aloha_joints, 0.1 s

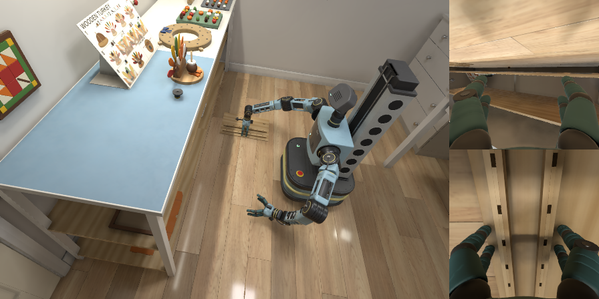R joints 49 43 -68 46 -107 65 -88, 512 -424 23, -1 0 -100, 0 -100 0, 102, tips 19 -59 131, 19 60 131, -19 60 131, -19 -59 131. L joints 60 72 -137 100 90 56 -110, 391 311 91, 86 -40 -31, 42 91 0, 112, tips 19 66 131, 19 -66 131, -19 -66 131, -19 66 131. Torso joints 30. Base. Camera 582 1087 1468, 4 -66 -75, -99 -15 8
[1.039, 1.250, -2.385, 1.748, 1.568, 0.980, -1.918, 1.00, 0.019, 0.066, 0.131, 0.019, -0.066, 0.131, -0.019, -0.066, 0.131, -0.019, 0.066, 0.131, 0.852, 0.748, -1.186, 0.811, -1.866, 1.134, -1.543, 0.92, 0.019, -0.059, 0.131, 0.019, 0.060, 0.131, -0.019, 0.060, 0.131, -0.019, -0.059, 0.131, 0.030, 0.000, 0.000, 0.000]

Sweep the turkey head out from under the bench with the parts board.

[1.040, 1.251, -2.385, 1.749, 1.568, 0.979, -1.918, 1.00, 0.019, 0.066, 0.131, 0.019, -0.066, 0.131, -0.019, -0.066, 0.131, -0.019, 0.066, 0.131, 0.804, 0.732, -1.068, 0.812, -1.948, 1.168, -1.555, 0.91, 0.019, -0.059, 0.131, 0.019, 0.059, 0.131, -0.019, 0.060, 0.131, -0.019, -0.060, 0.131, 0.030, 0.000, 0.000, 0.000]
